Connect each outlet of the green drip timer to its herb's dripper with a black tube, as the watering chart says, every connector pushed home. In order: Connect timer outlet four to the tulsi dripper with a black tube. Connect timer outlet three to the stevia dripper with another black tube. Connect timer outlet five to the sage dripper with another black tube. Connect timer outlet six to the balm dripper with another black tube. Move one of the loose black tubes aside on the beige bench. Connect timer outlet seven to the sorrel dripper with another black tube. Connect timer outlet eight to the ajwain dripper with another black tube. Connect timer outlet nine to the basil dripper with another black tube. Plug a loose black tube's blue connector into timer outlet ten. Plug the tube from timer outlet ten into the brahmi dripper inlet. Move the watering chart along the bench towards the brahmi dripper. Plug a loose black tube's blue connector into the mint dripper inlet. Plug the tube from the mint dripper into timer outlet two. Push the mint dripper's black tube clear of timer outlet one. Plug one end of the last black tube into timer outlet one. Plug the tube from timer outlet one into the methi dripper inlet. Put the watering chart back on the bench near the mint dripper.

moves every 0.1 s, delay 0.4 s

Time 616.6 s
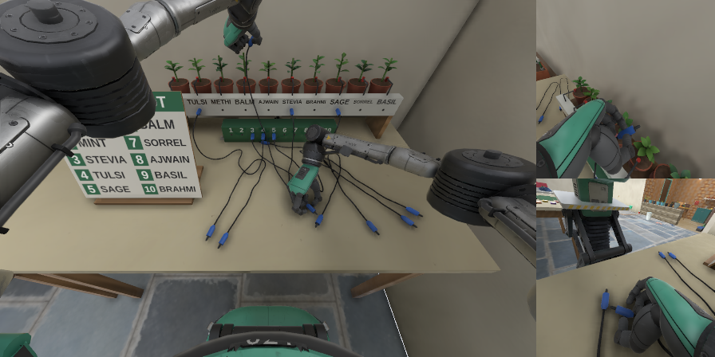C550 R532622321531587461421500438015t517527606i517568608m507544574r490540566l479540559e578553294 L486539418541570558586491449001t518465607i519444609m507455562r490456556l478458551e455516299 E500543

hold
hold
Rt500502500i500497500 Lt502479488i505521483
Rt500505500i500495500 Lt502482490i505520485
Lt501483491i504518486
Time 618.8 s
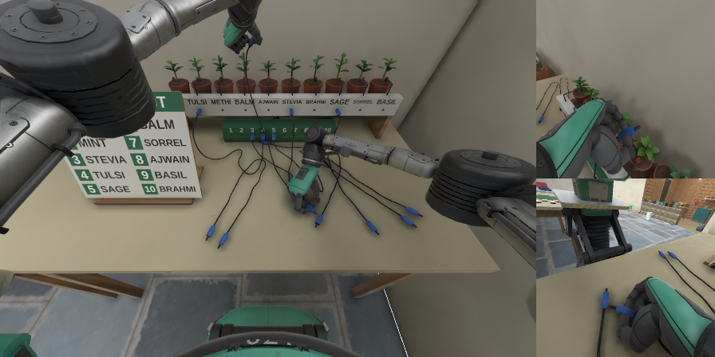C550 R532623321531587461421500438002t518534606i518557608m507544569r490540561l479540555e578554294 L486539418542570558586491449002t518466607i519444609m507455562r490456556l478458551e455516299 E500543

R500499500t501505497m500501498
R500497500r499501499l500501499
R500494499
R500489499
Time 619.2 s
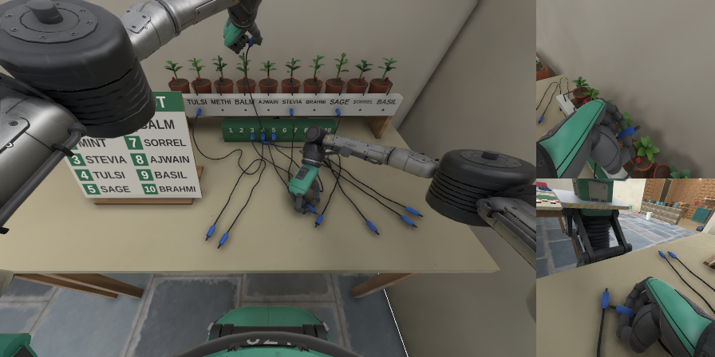C550 R532623321531587461421500438002t518534606i519557608m507544564r490541558l478541552e578554294 L486539418541570558586491449002t518466607i519444609m507455562r490456556l478458551e455516299 E500543

R501483500501499500500r500501499 L499498499
R501477502503497499500 L498495497500499500500
R501472503505495498500 L497492494
R501467505508492498500e508477503 L495490490499498500500
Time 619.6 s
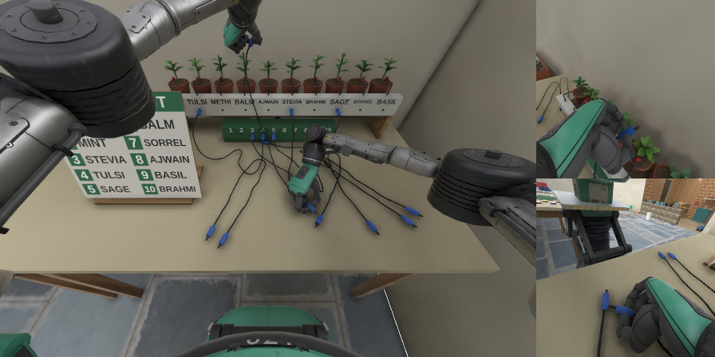C550 R532621321531587461421500438003t518534606i519557608m507545563r490542557l478542551e578553294 L486539418542570558586491449002t518466607i519444609m507455562r490456556l478458551e455516299 E500543

R501465506510488497500 L493489487498498500500
R501468506511486497500 L493488486498498499500e479491499
R501474505511485497500t500506497 L493489486498498499500e480494499
R500479505510485496500t500505498 L494490486498498499500
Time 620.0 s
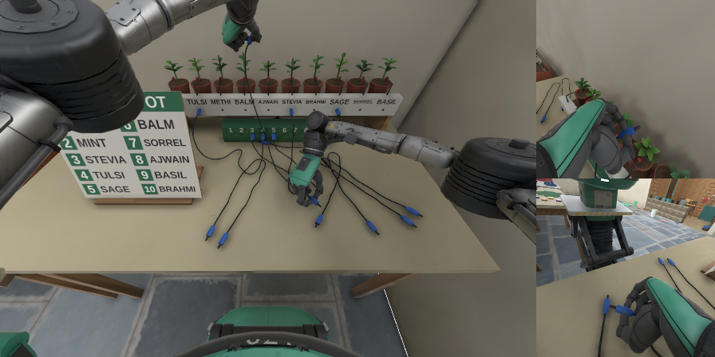C550 R533611323534588468425505434003t518534606i519557608m507545563r490543556l478542551e581549294 L486537416541570559586492450002t518466607i519444609m507455562r490456556l478458551e452515299 E500543

R499483506509484496500 L495492486497498499500
R499486507509484497500 L494492486497498499500
R500488506509484497500 L494492486498497499500
R499489506510484497500 L494492486498497499500
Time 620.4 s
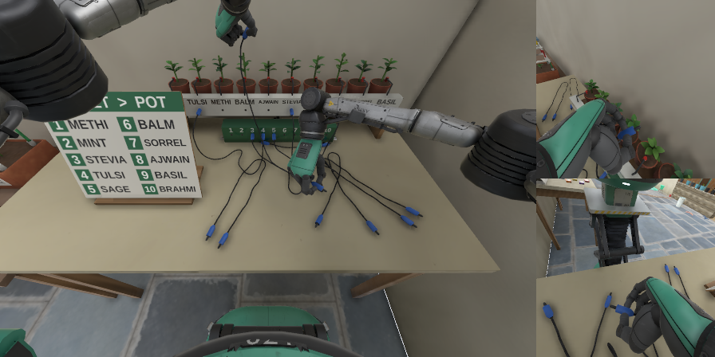C550 R533599327542590490440519422003t518534606i519557608m507545563r490543556l478542551e583539296 L483532410539571558588489453002t518466607i519444609m507455562r490456556l478458551e444511298 E500543

R498489506510484497500 L494493486498498499500
R498490507509483498500 L494494485498498499500
R499490507509483498500 L494494485498497499500
R499491508509484498500 L493494484498497499500
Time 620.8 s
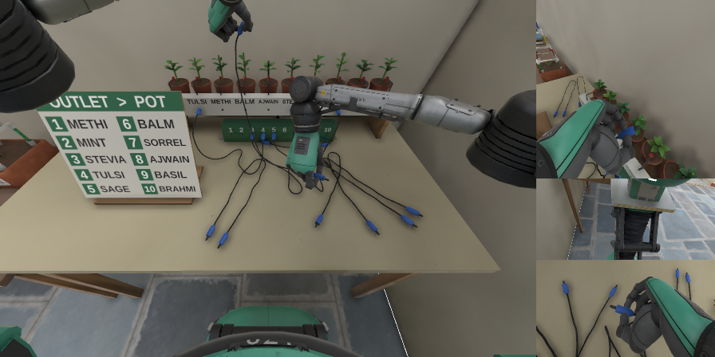C550 R533593330546588512460533414003t518534606i519557608m507545563r490543556l478542551e582533296 L480529404538572558589487457002t518466607i519444609m507455562r490456556l478458551e438508297 E500543

R499490509509484498500 L493493484498497499500
R498489510509483499500 L493493483498498499500
R498486511509483499500 L493493481498498499500
R498483514509483498500 L492493479498497499500
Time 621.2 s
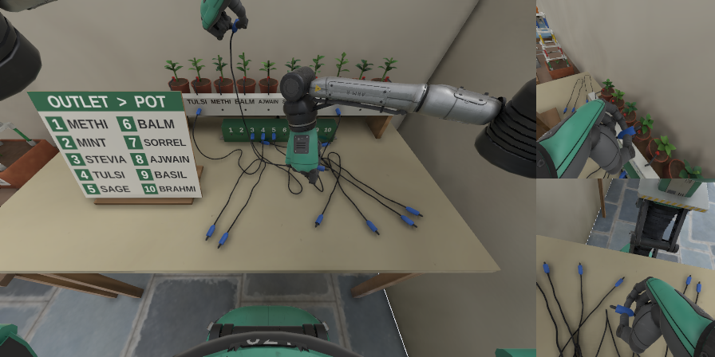C550 R532589334542584535483545412003t518534606i519557608m507545563r490543556l478542551e582529297 L478527398537573557591484461002t518466607i519444609m507455562r490456556l478458551e432505295 E500543

R498479517508484498500 L491492477498497498500
R497472520508485498500 L490491475498497498500
R497467522507487497500 L490491474498497499500
R498471518505492497500 L492493479
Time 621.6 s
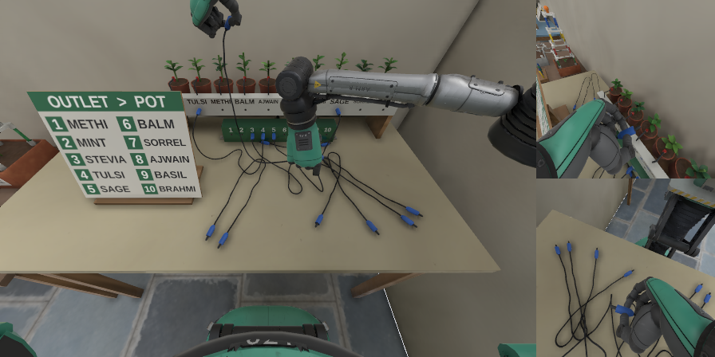C550 R531583340533577554505556417003t518534606i519557608m507545563r490543556l478542551e583526296 L475524391536574557592482465002t518466607i519444609m507455562r490456556l478458551e426503293 E500543

R499480512502496498500 L495496487
R499490506 L498498495
hold
hold
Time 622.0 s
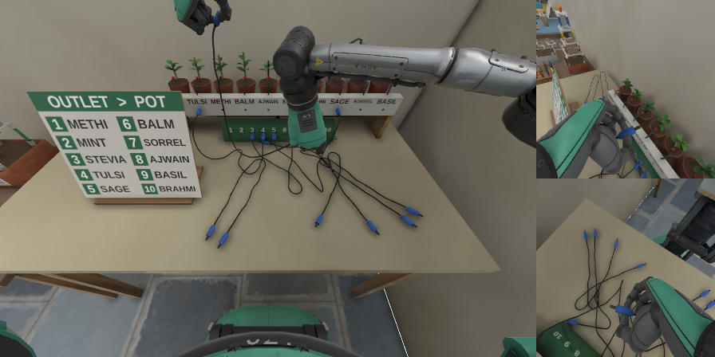C550 R530571349523570568523564426003t518534606i519557608m507545563r490543556l478542551e582520296 L471521380535574557593479469002t518466607i519444609m507455562r490456556l478458551e418501289 E500543

hold
R500499499
hold
B502501500
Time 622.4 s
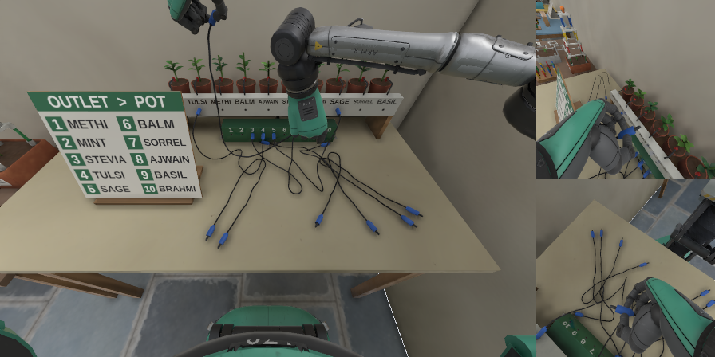C550 R529568351522569569525564427003t518534606i519557608m507545563r490543556l478542551e580517296 L470520378535574557593479469002t518466607i519444609m507455562r490456556l478458551e416500288 E500543

B508502500
B516504500
B524506500
B529508500
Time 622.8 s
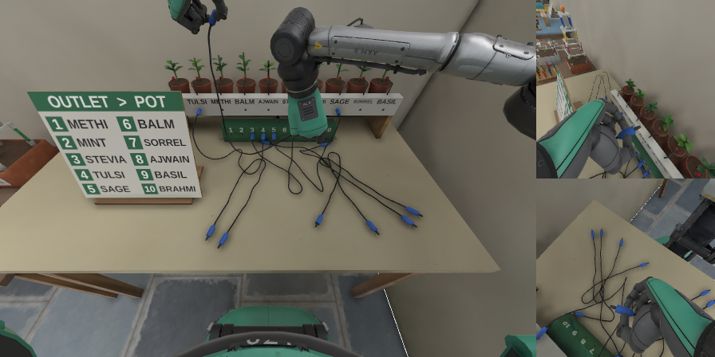C550 R529567351522569569525564427003t518534606i519557608m507545563r490543556l478542551e580517296 L470520378535574557593479469002t518466607i519444609m507455562r490456556l478458551e416500288 E500543

B531508500
B529507500
B525506501
Lt502487494 B518505501
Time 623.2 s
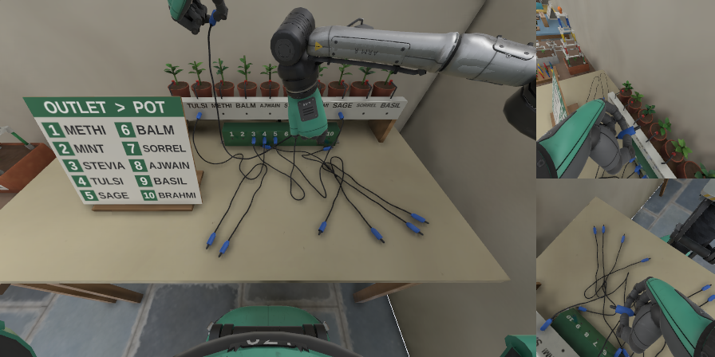C550 R529567351522569569525564427003t518534606i519557608m507545563r490543556l478542551e580518295 L470520378535574557593479469002t518466607i519444609m507455562r490456556l478458551e416500287 E500543

B510503500
hold
hold
hold
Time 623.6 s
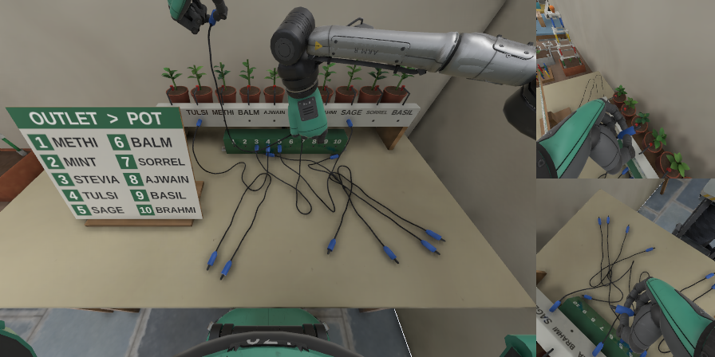C550 R529568351522569568525564427003t518534606i519557608m507545563r490543556l478542551e580517294 L470520378535575556593479469002t518466607i519444609m507455562r490456556l478458551e416500286 E500543

hold
hold
hold
hold
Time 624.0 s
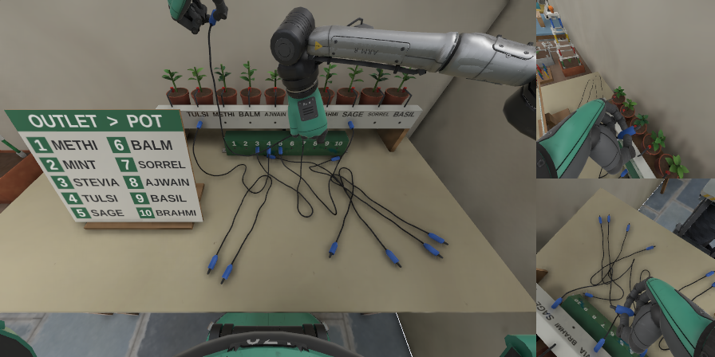C550 R529567351522569569525564427003t518534606i519557608m507545563r490543556l478542551e580517296 L470520378535574557593479469002t519466607i519444609m507455562r490456556l478458551e416500288 E500543

hold
R500506501499498500500t501506497i500494498 L501500497
R499514504497495499500t501509495i501492496 L501503495500499500500t503481489i504519486m500500501r500501500
R496521506495490498500t502510494i502490494 L501506493499498500500t503477486i504521483
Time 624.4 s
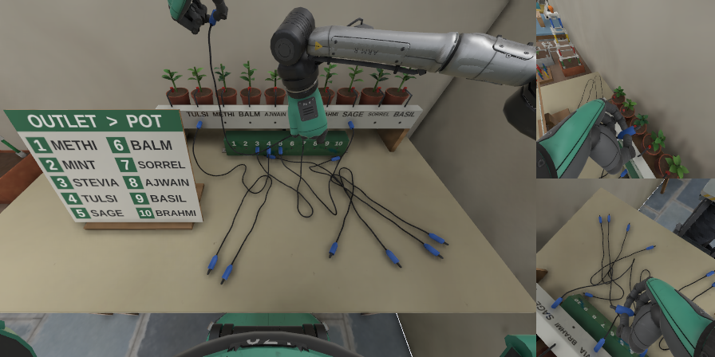C550 R529568351522569569525564427003t518534606i519557608m507545563r490543556l478542551e580517296 L470520378535574557593479469002t519466607i519444609m507455562r490456556l478458551e416500288 E500543

R492524507494486497500t502511494i503488494 L502507491498498500500i505522483
R489523506493483497500 L502507490498498500500
R488519505493482497500 L502507490499498501500
R487515504494482496500 L502507491499498501500
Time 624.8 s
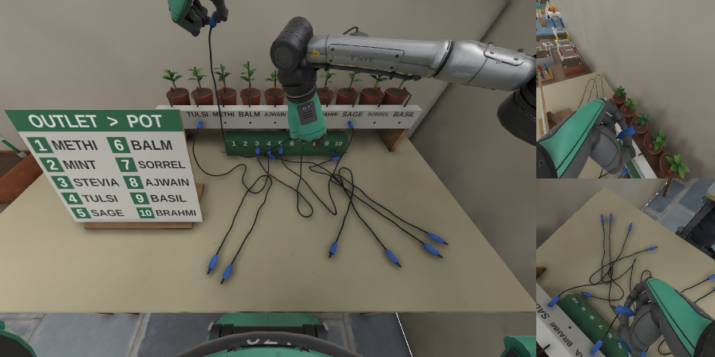C550 R529571352520571567529561427002t518534606i518557609m507545563r490543556l478542551e580519296 L470521377535574557593479470002t519466607i519444608m507455563r490457556l478458551e415500288 E500543

R486514504495482496500 L502507492498498500500
R486513504496482496500t504512493i494490493 L501507492498498500500
R487512504496481495500 L501507492498497500500
R488512504496481495500 L502507492498497500500
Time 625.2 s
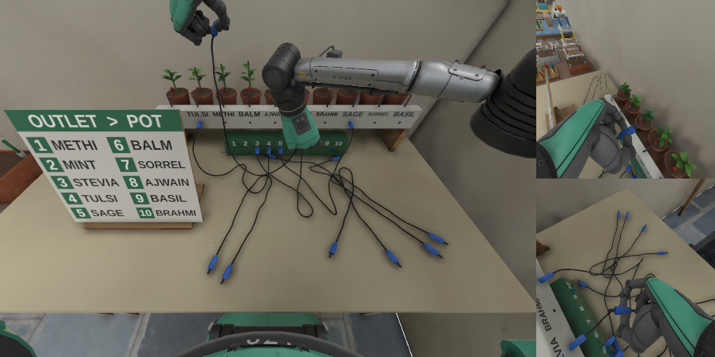C550 R524581355507578563550552430001t517534606i527555608m507545563r490543556l478542551e575522298 L471524373533576557594479473001t519466607i518444608m507455563r490457556l478458551e415501287 E500543

R489513504497482495500 L502507492498498500500
R490514504498482495500 L502508492498498501500
R491514505498481495500 L501508491498497501500
R494516506498481495500 L502508491
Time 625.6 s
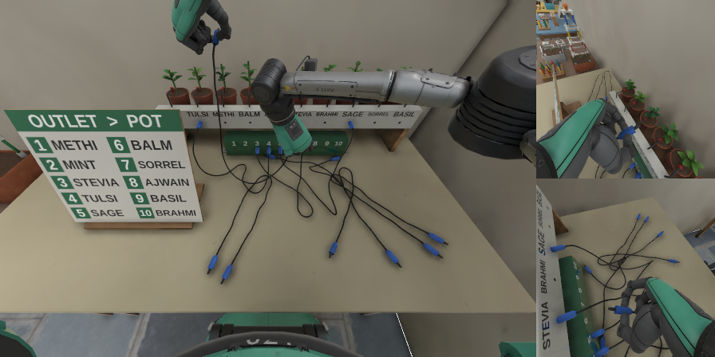C550 R518587356496582558570543443002t517534607i525556608m507545563r490543556l478542551e570524300 L471527370530577556595479478001t519466607i518444608m507455563r490457556l478458551e414501288 E500543

R496518506499482495500t505512494i497488493 L502509491499498500500
R499522507500482495500 L502510489498498500500
R504526508500481495500t504513493 L502510488498497500500
R512532510500482496500i502489494 L502511487498498500500
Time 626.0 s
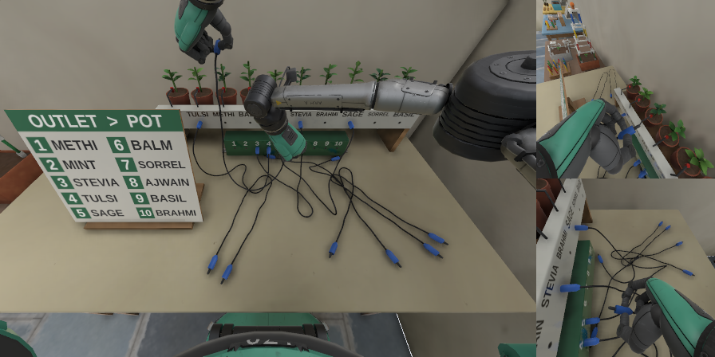C550 R513593358488585552586535463002t517534606i524556608m507545563r490543556l478542551e566526301 L472531366528579555596479481001t519466607i518444608m507455563r490457556l478458551e415501288 E500543

R518535511501485497500t501515492i503487493 L502512487498498500500
R517529509501490499500t501517490i503485491 L501509490
R513519506501494500500t499519489i504481487 L501506494
R507509503t499521487i505479485 L500502497
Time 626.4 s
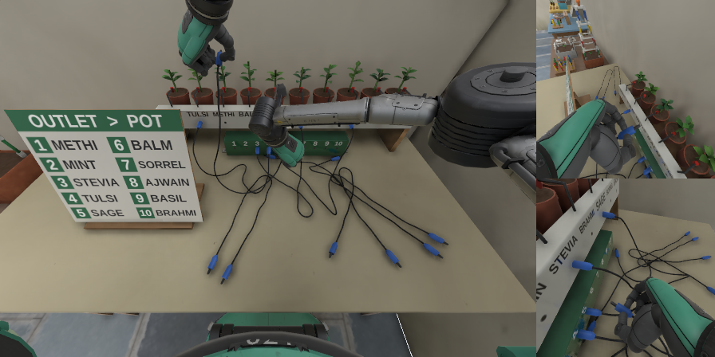C550 R514603361481587546595528487002t521534606i518556609m507545563r490543556l478542551e566529301 L473535362526580554596478485001t519466607i518444608m507455563r490457556l478458551e414502288 E500543

Rt499517490i504482488m500500499r500501499l500500499
Rt500513494i503486492m500501498 L500499499
Rt500511495i503488493m500501499
hold
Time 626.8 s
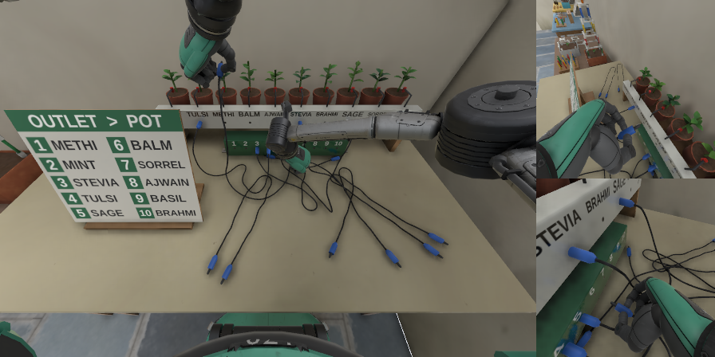C550 R520614365476587544596526500001t520535606i519556609m507545563r490543556l478542551e570533300 L473539358526581553597478487001t519466607i518444608m507455563r490457556l478458551e413504288 E500543

Rm500500501
L501500500
hold
hold
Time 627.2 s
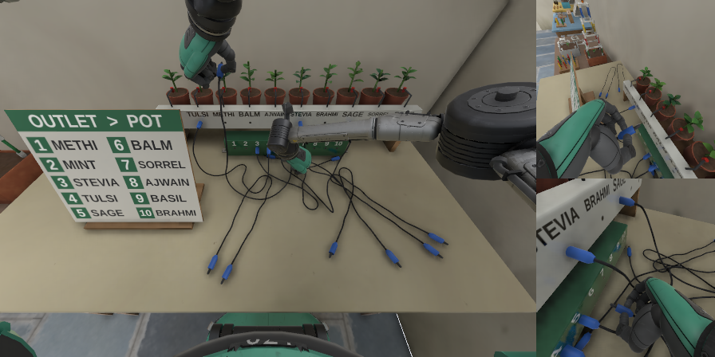C550 R520614365476587544596527500002t518534607i518557609m507546562r490543555l478542550e570534300 L473539358526581553597478487001t519466607i518444608m507455563r490457556l478458551e413504288 E500543

hold
R501499507500499500500t500510495i502489494l501500501
R502498514499498500500i502490494r500500501
R503498517t501509496
R503499517499499500500t501508496i502491495
